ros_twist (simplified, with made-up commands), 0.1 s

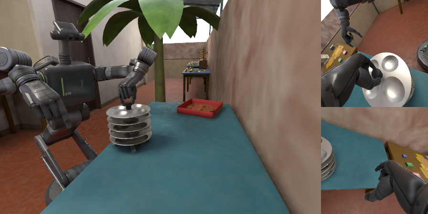R 590 -292 213, 0 21 -98, 100 0 0, 56, tips 15 -1 124, 15 95 125, 6 44 74, -10 40 66, -22 39 59. L 589 -2 204, 0 -1 -100, 21 98 -1, 17, tips 16 -26 124, 15 -69 125, 7 -45 63, -10 -42 56, -22 -42 51. Base. Camera 1155 -502 407, -58 76 -30, 80 60 -3

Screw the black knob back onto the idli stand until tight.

right_twist: {linear: {x: 0.000, y: 0.000, z: 0.000}, angular: {x: 0.00, y: 0.00, z: 0.00}}
right_gripper: {position: 0.056}
right_thumb: {thumb_x: 0.000, thumb_y: 0.000, thumb_z: 0.000}
right_index: {index_x: 0.000, index_y: 0.000, index_z: 0.000}
right_middle: {middle_x: 0.000, middle_y: 0.000, middle_z: 0.000}
right_ring: {ring_x: 0.000, ring_y: 0.000, ring_z: 0.000}
right_little: {little_x: 0.000, little_y: 0.000, little_z: 0.000}
left_twist: {linear: {x: 0.000, y: 0.000, z: 0.000}, angular: {x: 0.00, y: 0.01, z: -0.04}}
left_gripper: {position: 0.016}
left_thumb: {thumb_x: -0.001, thumb_y: 0.036, thumb_z: 0.006}
left_index: {index_x: -0.006, index_y: -0.038, index_z: 0.006}
left_middle: {middle_x: 0.000, middle_y: 0.000, middle_z: 0.000}
left_ring: {ring_x: 0.000, ring_y: 0.000, ring_z: 0.000}
left_little: {little_x: 0.000, little_y: 0.000, little_z: 0.000}
cmd_vel: {linear: {x: 0.000, y: 0.000}, angular: {z: 0.00}}
